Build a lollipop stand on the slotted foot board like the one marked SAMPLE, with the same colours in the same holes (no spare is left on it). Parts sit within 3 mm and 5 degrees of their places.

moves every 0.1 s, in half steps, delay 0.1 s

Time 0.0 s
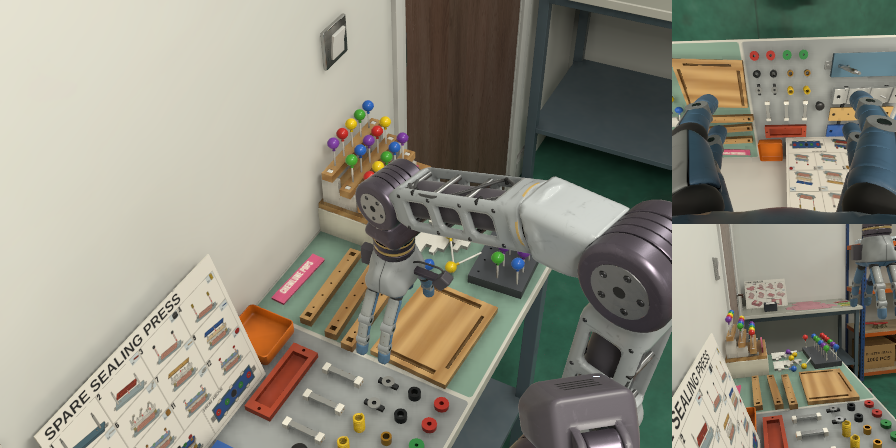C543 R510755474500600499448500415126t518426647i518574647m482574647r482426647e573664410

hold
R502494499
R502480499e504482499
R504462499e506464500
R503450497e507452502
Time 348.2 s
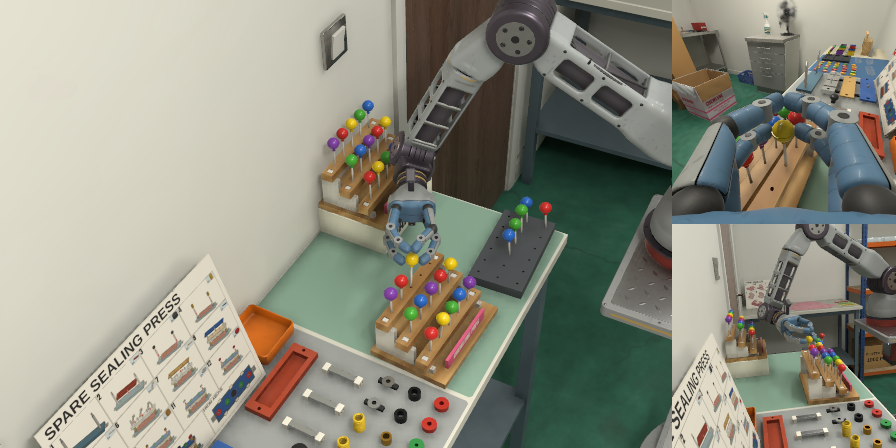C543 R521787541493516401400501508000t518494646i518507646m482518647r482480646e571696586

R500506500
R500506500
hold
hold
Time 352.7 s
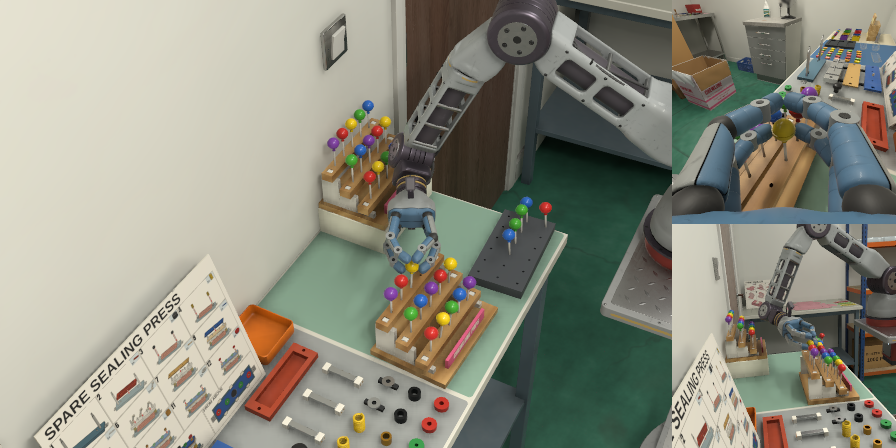C543 R521791540493524403400501507009t518487647i518512646m482519646r482480646e571695584

Ri500509500m500504500
hold
hold
hold
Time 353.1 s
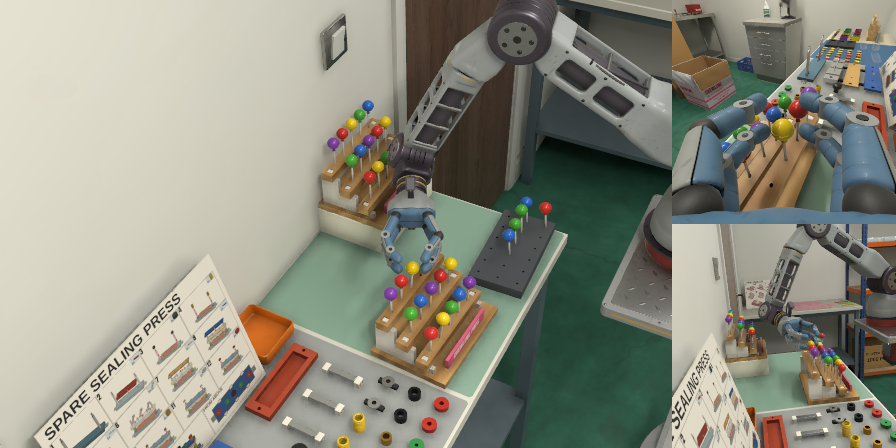C543 R521791540493524403400501507031t518476646i518523646m482524647r482477646e571695584

hold
R503476503502498499500
R507454508508498497500
R522440522525492485500
R540448535540488474500
R553460543550488466500
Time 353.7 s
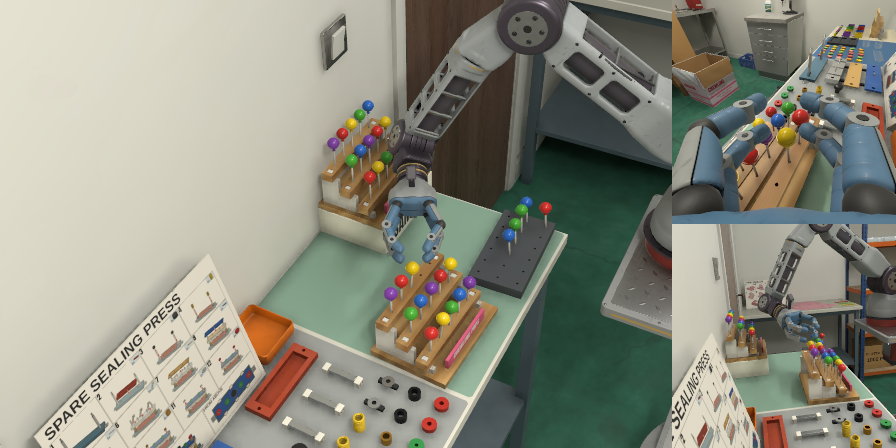C543 R523783543499534406400507504031t518476646i518524646m482524647r482477646e580683582

R559478548553492463500
R562490551557498463500
R564496552559500467500
R564498550560502471500
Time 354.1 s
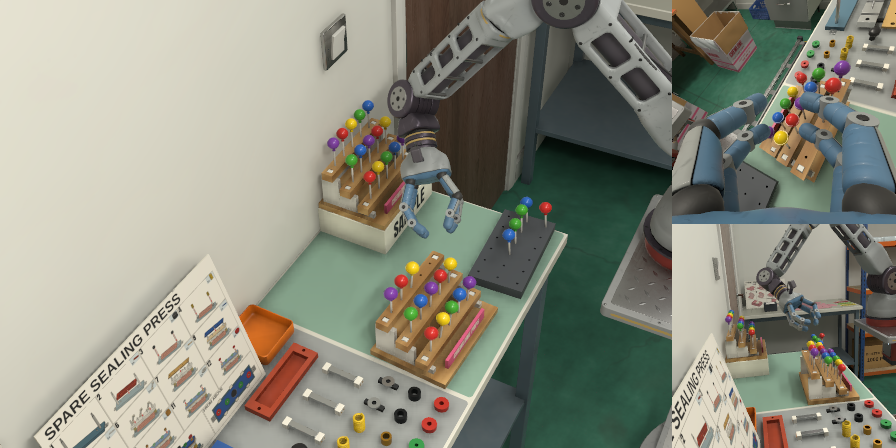C543 R536779553514564424405529507031t518476646i518524646m482524647r482477646e592671577

R564498552560504473500
R564496552562506477500
R567498553562506479500
R569500552564508482500
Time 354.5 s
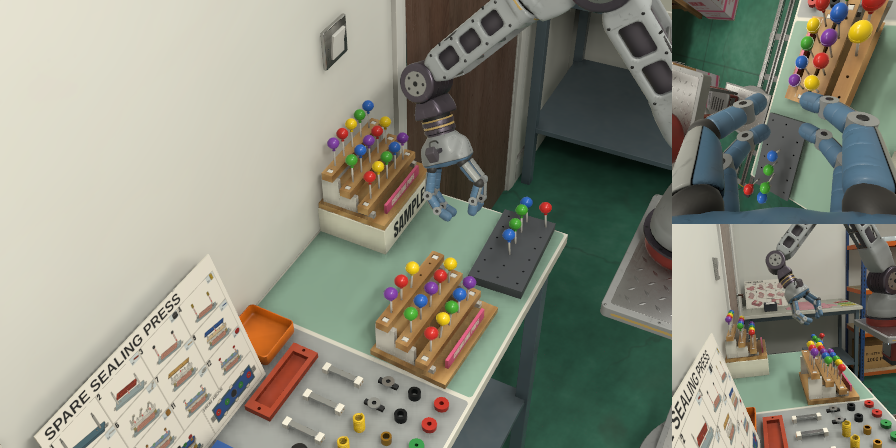C543 R551779565526587459412539527031t518476646i518524646m482524647r482477646e603663571

R572500556566508488500
R575500557567508492500
R577504558566508496500
R576518556567504498500
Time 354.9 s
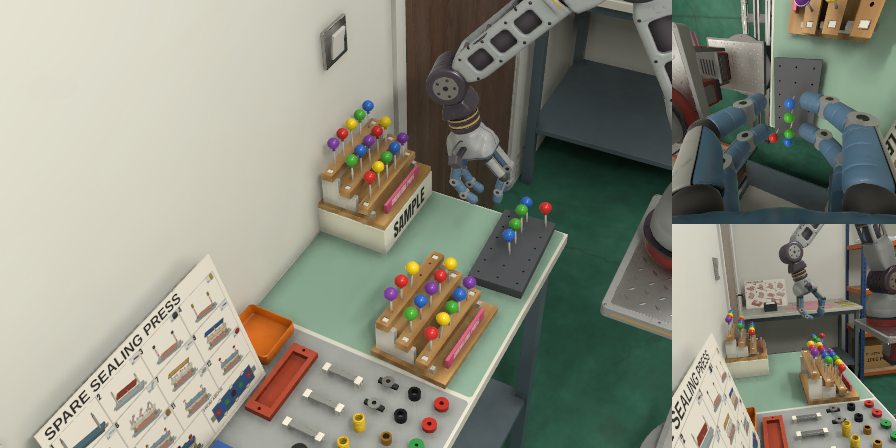C543 R563779576530595493416530545031t518476646i518524646m482524647r482477646e615656564

R571536554566500501500
R557564544561494500500
R547586532552488499500
R533594522539484497500
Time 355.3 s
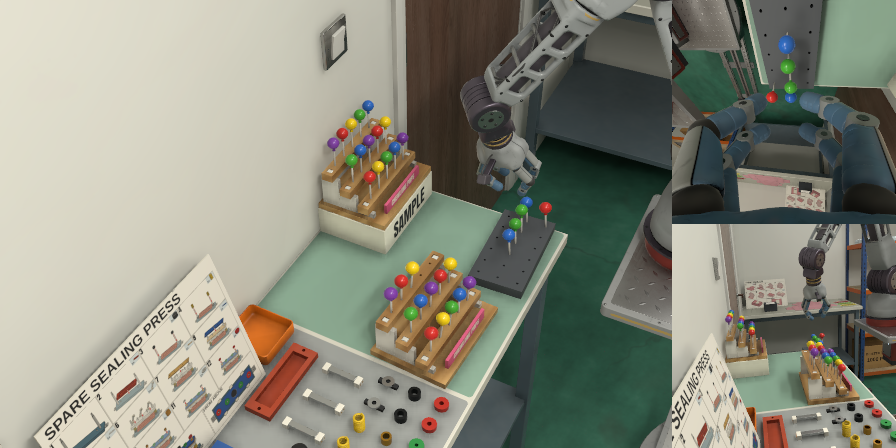C543 R577788588530589533416508553032t518476646i518524646m482524646r482477646e612657560

R526588514529486498500
R515570507517490500500
R508552504
R503526503
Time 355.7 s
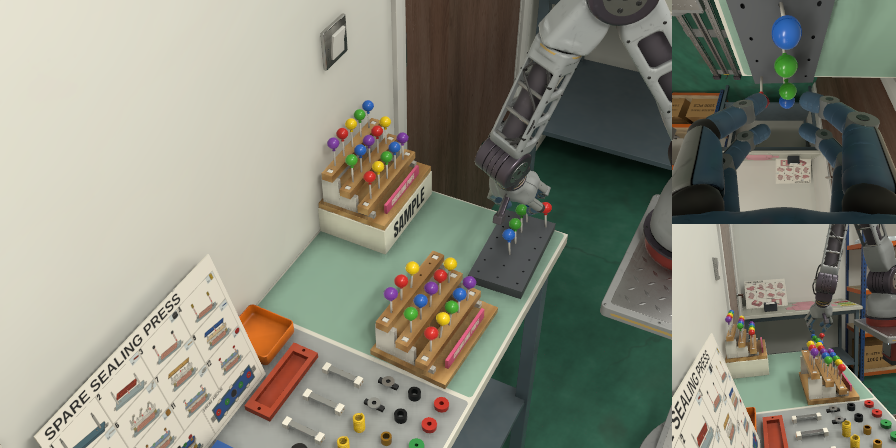C543 R581803591527582551412500547032t518476646i518524646m482524646r482477646e598665558

R500512500
hold
hold
hold
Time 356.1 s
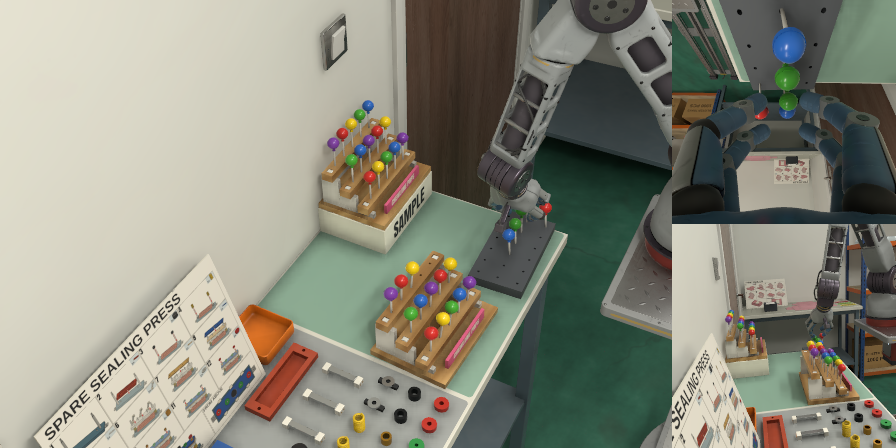C543 R581806591527582551412500547032t518476646i518524646m482524646r482477646e596665558

R496512499500502500500
R491524499
R491532499
R497526499
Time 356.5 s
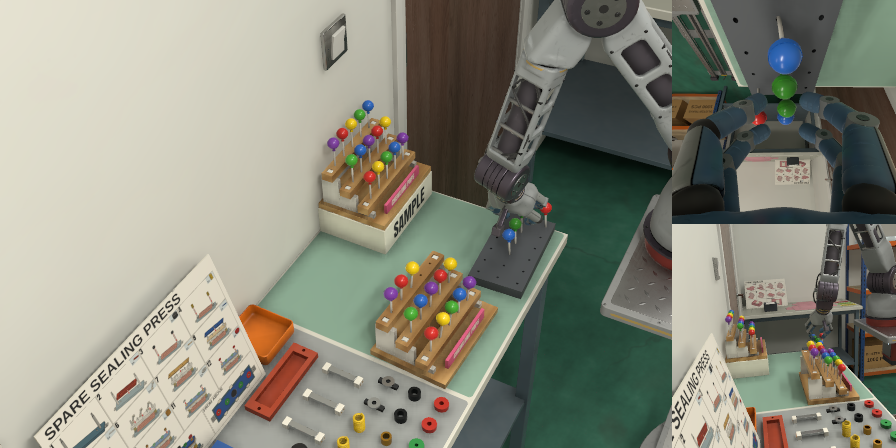C543 R580810591527582551412500547032t518476646i518524646m482524646r482477646e592668558

R500516500
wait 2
R500500500t500501500i500499500m500498500r500501500
Rt500504500i500496500m500495500r500504500
hold
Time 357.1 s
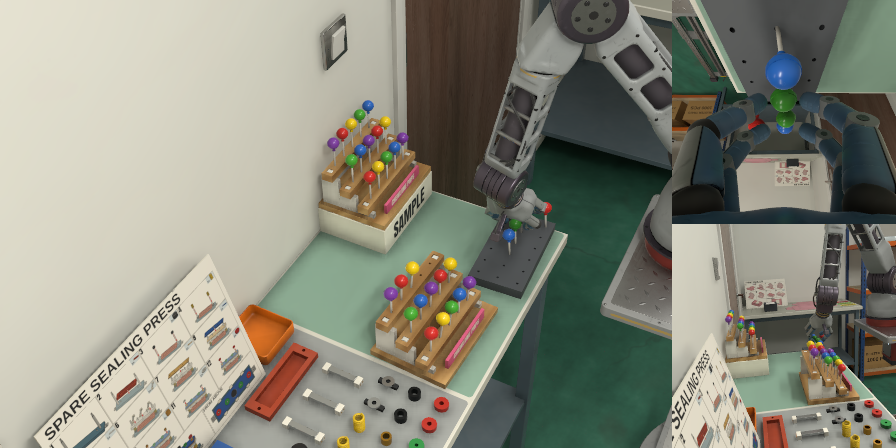C543 R580812591527582551412500547029t518477646i518523646m482522646r482478646e590670558

Rt500504500i500496500m500495500r500504500
Rt500504500i500496500m500495500r500504500
Rt500504500i500496500m500495500r500504500
Rt500499500i500501500m500495500r500504500
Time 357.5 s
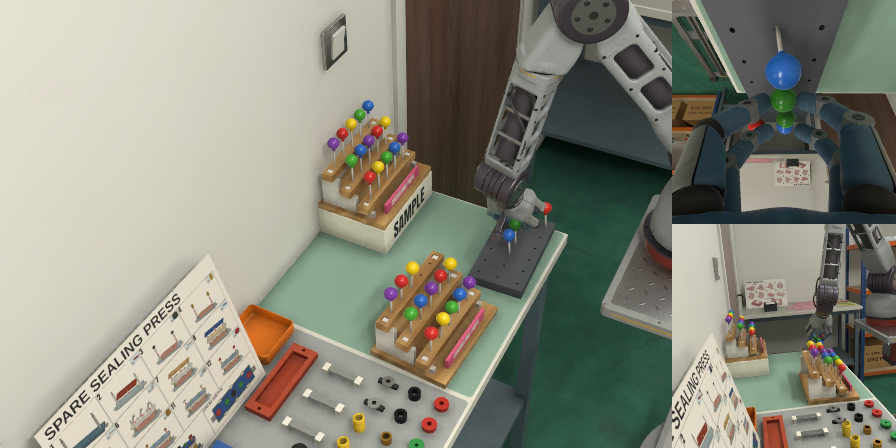C543 R580812591527582551412500547023t518481647i518520647m482517647r482482646e590670558

Rm500495500r500504500
Rm500495500r500504500
Rm500495500r500504500
Rm500495500r500505500
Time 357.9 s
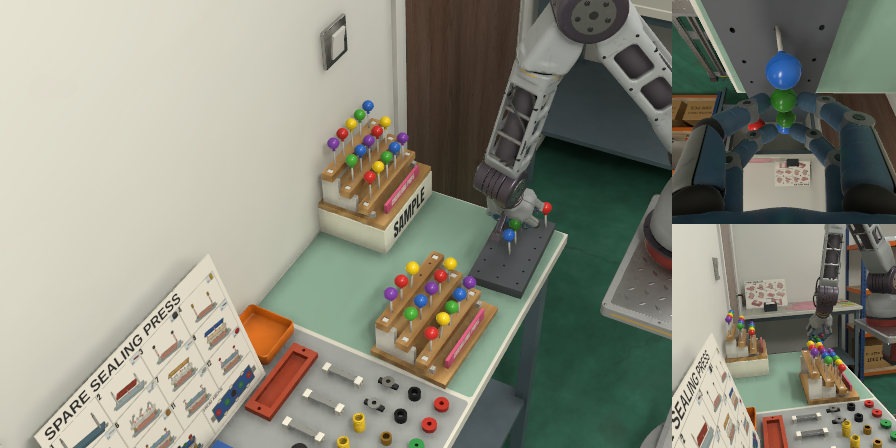C543 R580812591527582551412500547025t518480647i518521647m482511647r482486646e590670558

Rm500495500
Rm500495500r500505500
Rm500496500r500505500
Rr500505500
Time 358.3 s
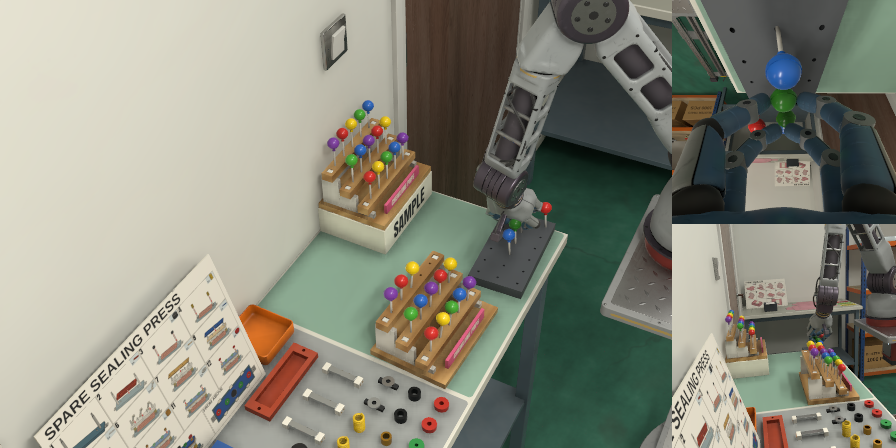C543 R580812591527582551412500547025t518480647i518521647m482506647r482492647e590670558

Rt500502500i500497500m500497499r500503499
Rt500506498i500491497m500491495r500508496
Rt500503500i500497500m500498499r500503499
Rt500502499i500497499m500495498r500504498
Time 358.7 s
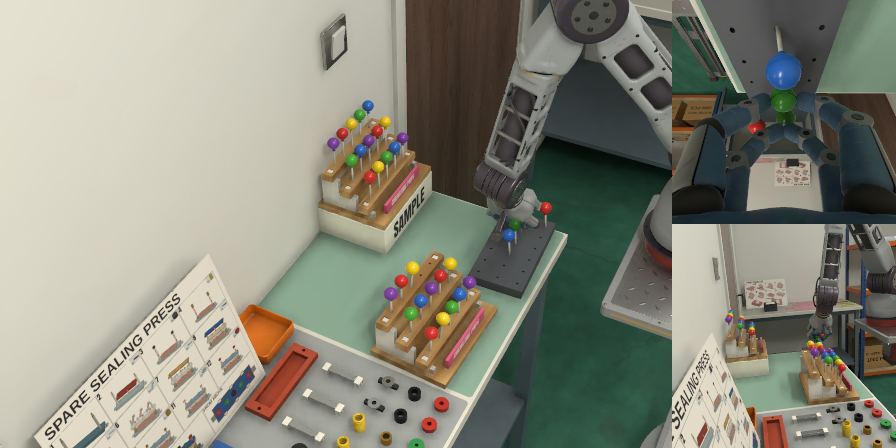C543 R580812591527582551412500547022t518481646i518519646m482505647r482493647e590670558

Rt500506498i500492498m500490496r500510496
Rt500510497i500486495m500484493r500515493
Rt500510496i500485494m500484492r500516492
Rm500484492
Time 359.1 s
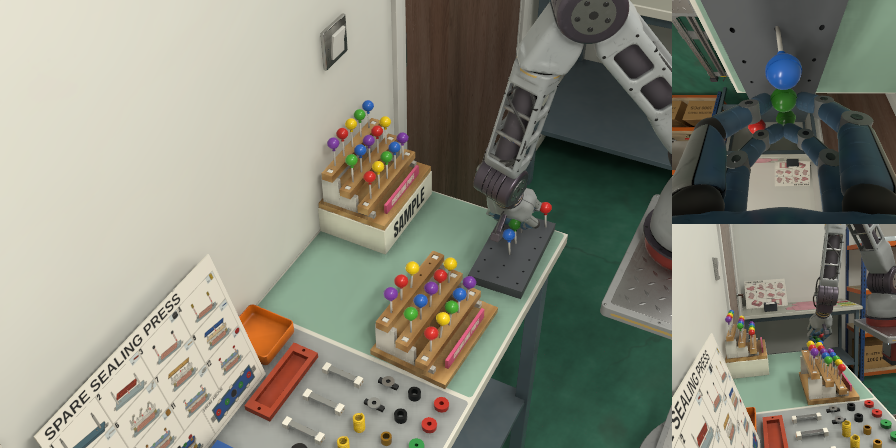C543 R580812591527582551412500547020t518482646i518518646m482504647r482493646e590670558

Ri500485495
Rr500516493
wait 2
R497474499
R494444496501504502500
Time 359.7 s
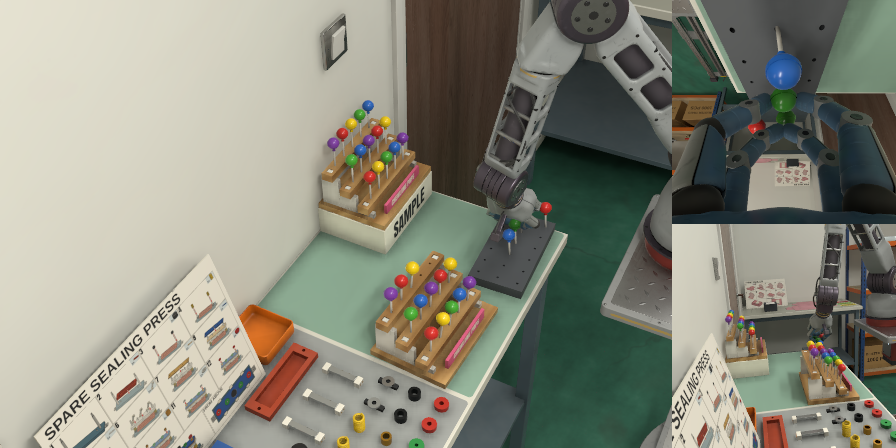C543 R580812591527582551412500547020t518482646i518518646m482504647r482494647e592669558

R479416482505512509500
R459412467511520513500
R438426447511526513500
R421448436510528509500
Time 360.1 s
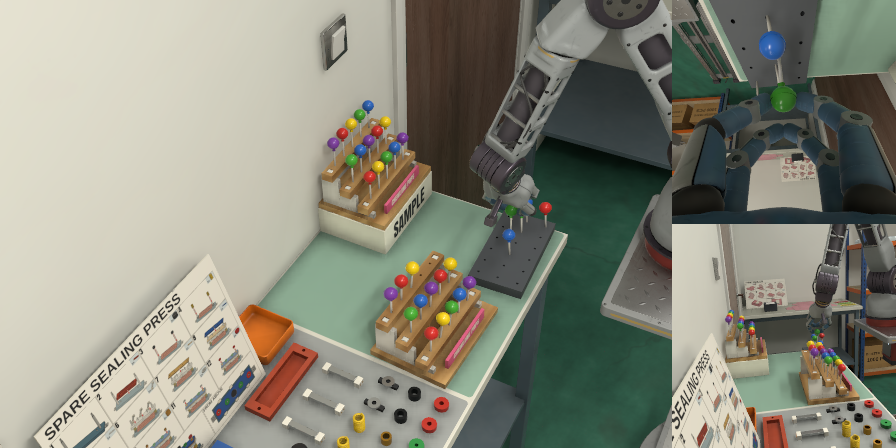C543 R574796587526581552417492555020t518482646i518518646m482504647r482494647e603661554

R410466429506528506500
R410474427503528503500
R410478427499530503500
R407478426497532503500
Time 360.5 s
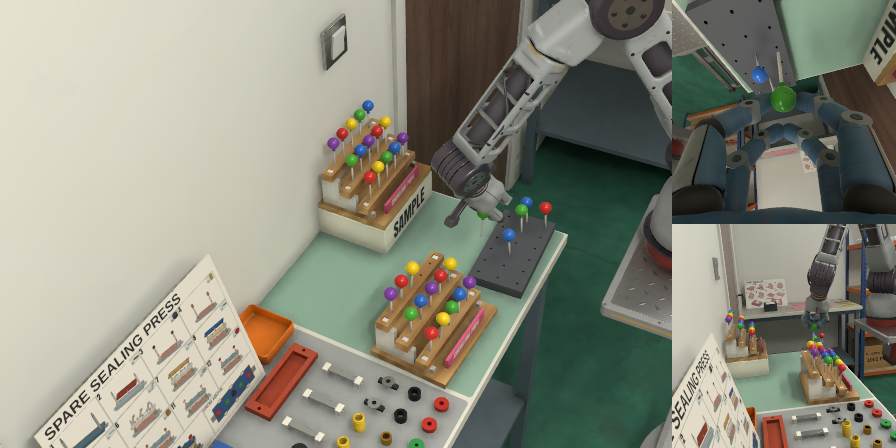C543 R555788570534581548432486572020t518482646i518518646m482504647r482494647e595666548

R408476428493532504500
R408476430491532503500
R415478436490530501500
R423484442489528499500
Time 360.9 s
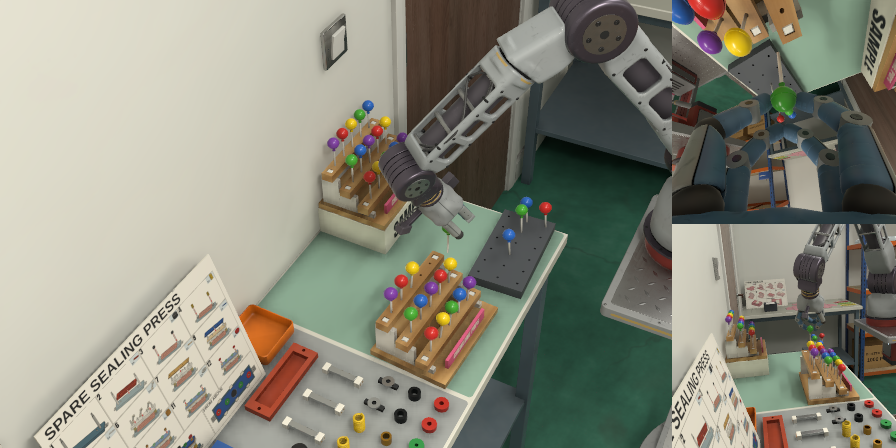C543 R539784558541583537447489584020t518482646i518518646m482504647r482494647e586674545

R448500459492518501500
R469516479494510500500
R489518493
hold
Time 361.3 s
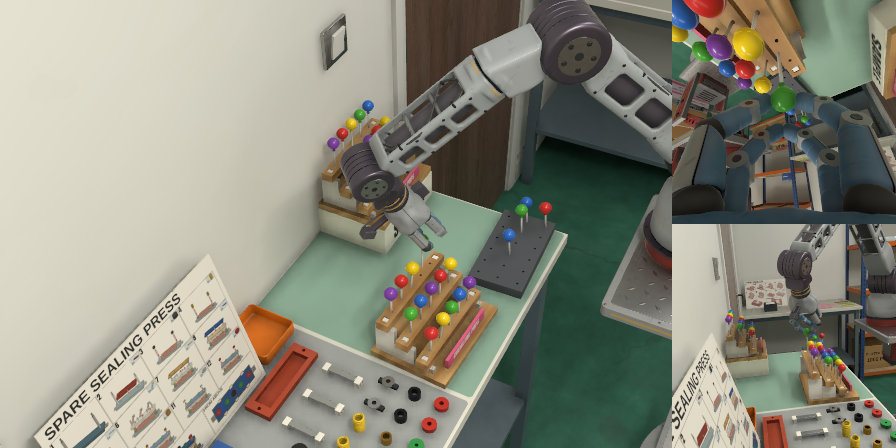C543 R529784550545585528457493590020t518482646i518518646m482504647r482494647e579680544

hold
hold
R497506499
R495512498
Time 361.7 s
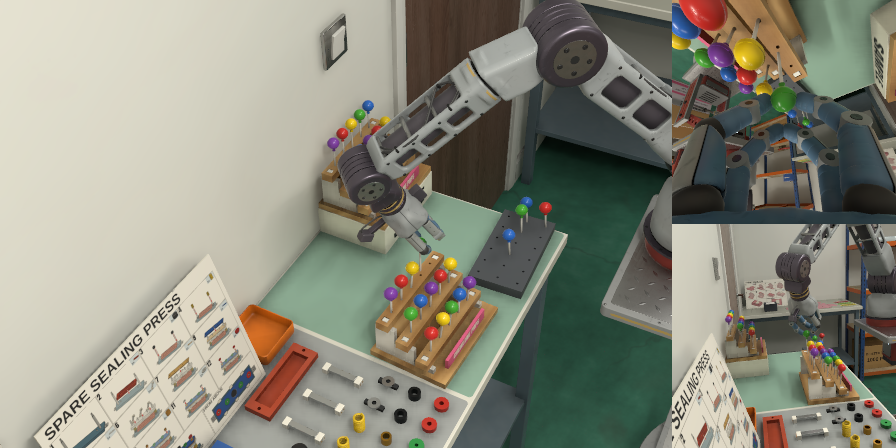C543 R529785550545585528457493590020t518482646i518518646m482504647r482494647e579680544

R496512499
R500508500
hold
hold
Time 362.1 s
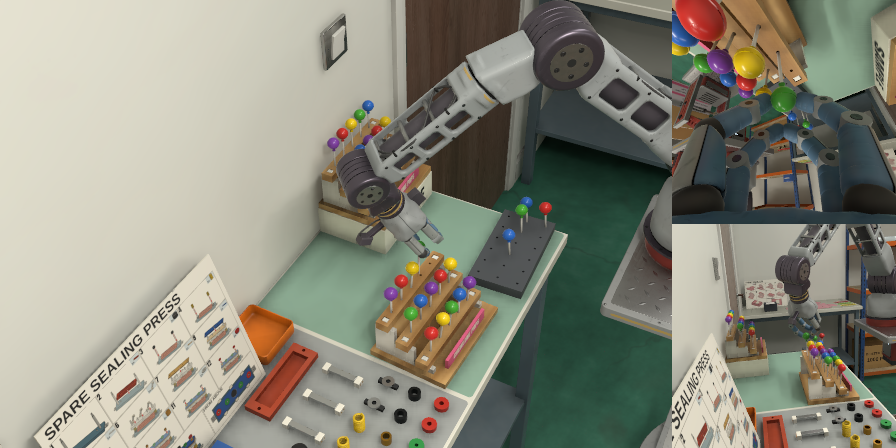C543 R529787550545585528457493590020t518482646i518518646m482504647r482494647e578681544

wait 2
R501500502
R503502503
R503504503
R503506501
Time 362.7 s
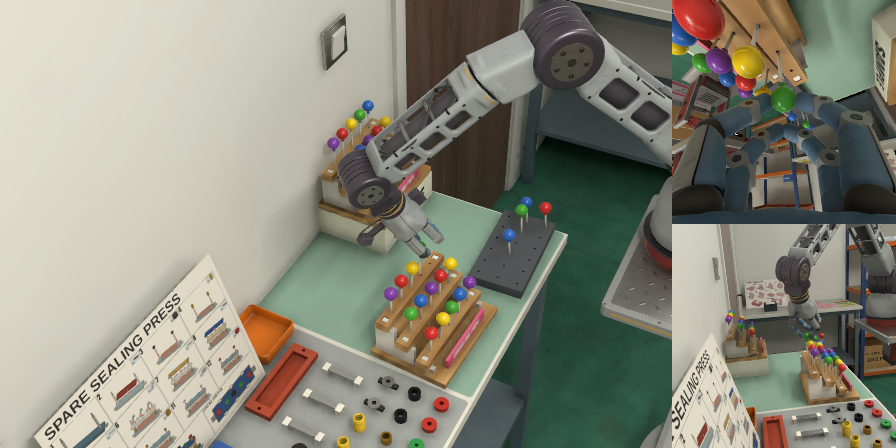C543 R529788550545585528457493590020t518482646i518518646m482504647r482494647e578681544

hold
R500506500
R500506500
R500510500t500507498i500489496m500488494r500512494
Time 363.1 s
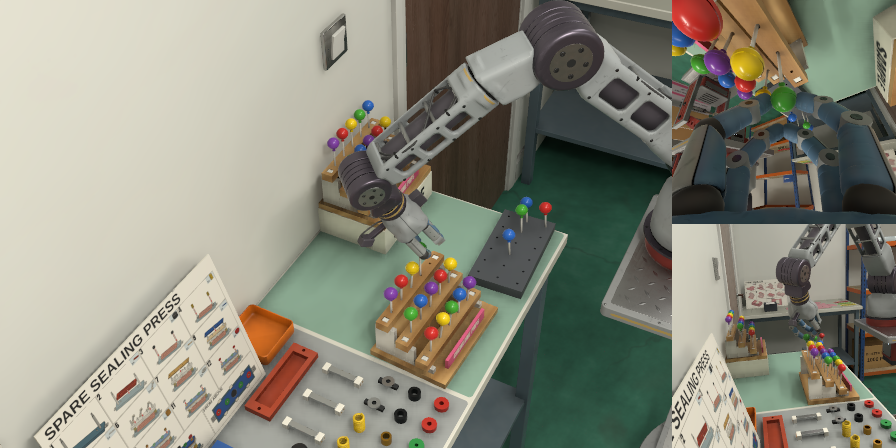C543 R529789550545585528457493590020t518482646i518518646m482504647r482494647e578681544

R501508496505500502500t500502499i500496499m500496498r500504498
R501508491510500503500t500499500i500501500m500501500r500499500
R502506489512500504500
R501506491511500502500i500501500r500499500
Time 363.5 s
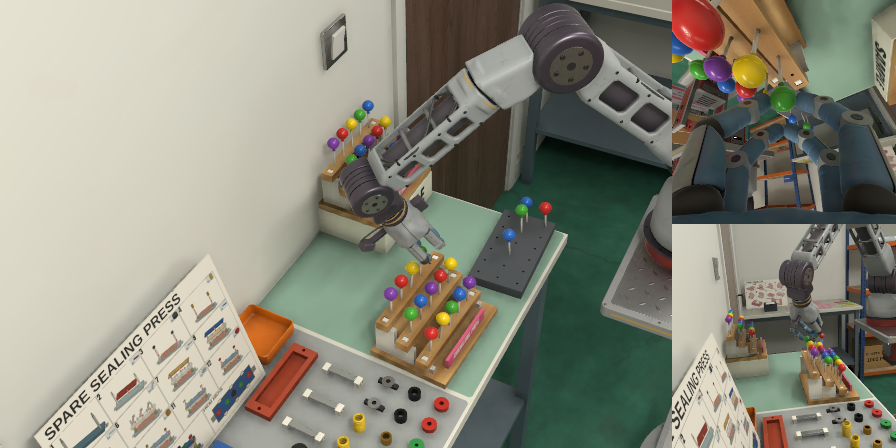C543 R529790549544584532457488590023t518480646i518520647m482506647r482492647e578682542

R502504493509500501500t500499500i500501500m500501500
R501504496506500500500t500497500i500503500m500503500r500498500
Rt500492500i500507500m500508500r500492500
Rm500512500r500488500
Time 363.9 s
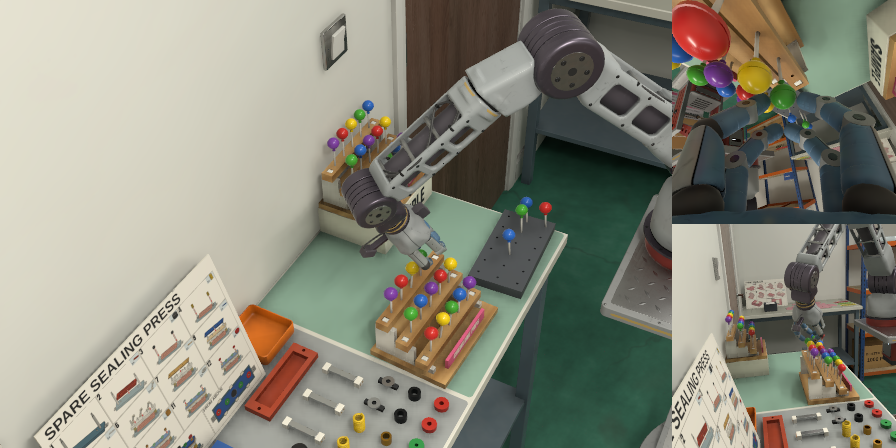C543 R530791548543583536457484589030t518477646i518523647m482509647r482490647e577683540

Rt500496500i500504500m500513500r500487500
Ri500501500m500511500
R500502500t500502501i500498500
Ri500497500
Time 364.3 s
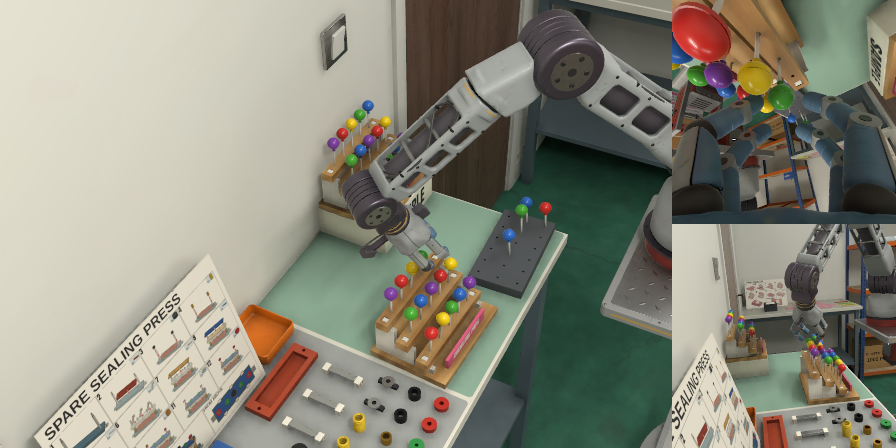C543 R530791548543583536457484589037t518473646i518526647m482522647r482477647e577683540

Rt500503500
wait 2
R508482506500498500500
R522470516
R552482535497496499500
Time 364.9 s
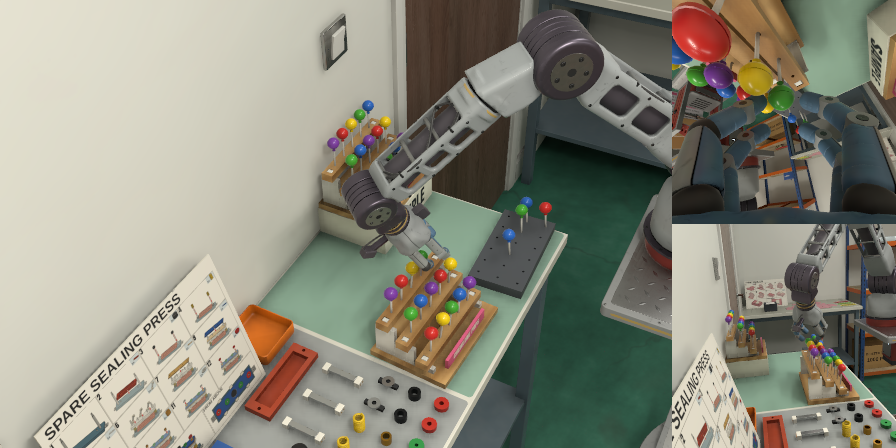C543 R531789549543583536457484589032t518476647i518524647m482524647r482477647e580680541

R575512552496494495500
R592528564495494491500
R592532566495496491500
R592532566493498492500
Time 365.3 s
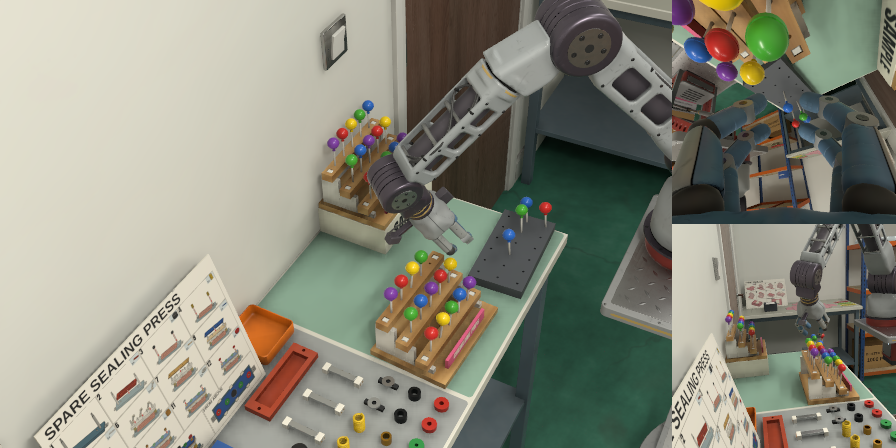C543 R546791559545582535453488588032t518476647i518524647m482524647r482477647e586673547

R592532566494500494500
R592530566494502494500
R592530566492502494500
R587530561492504496500
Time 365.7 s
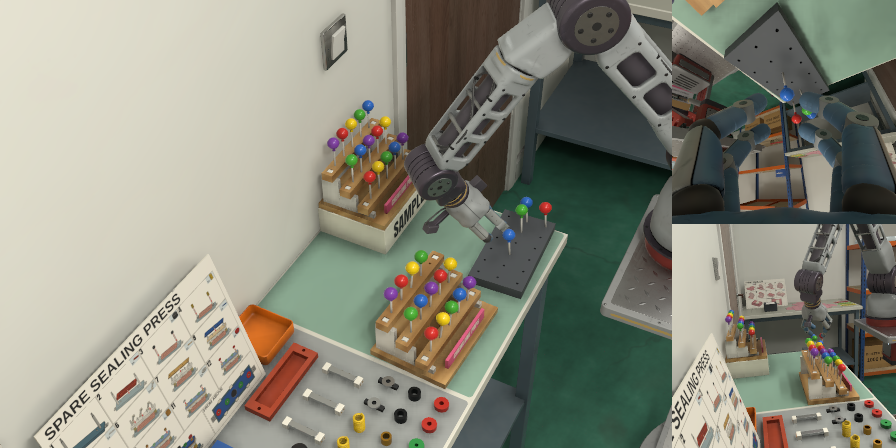C543 R565798572549582531453494588032t518476647i518524647m482524647r482477647e591669555

R576528554492506496500
R550532536495504498500
R525534517
R508526504
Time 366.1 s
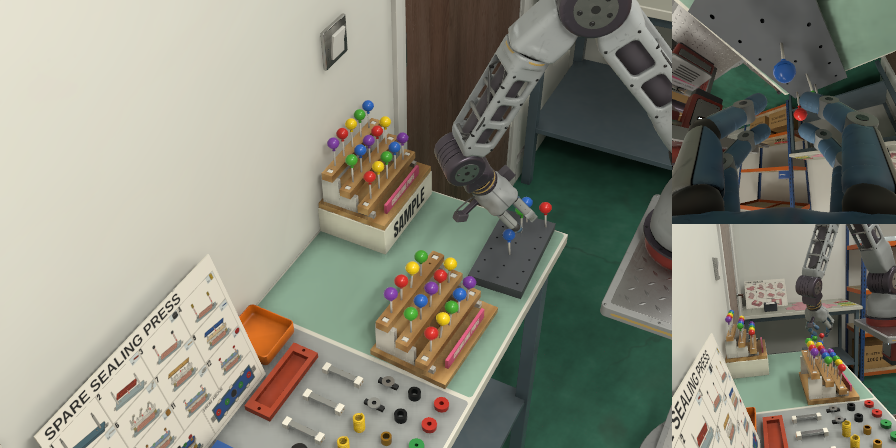C543 R578805581551582526456499590032t518476647i518524647m482524647r482477647e591670561

R501510502500500500500
hold
hold
R499500498
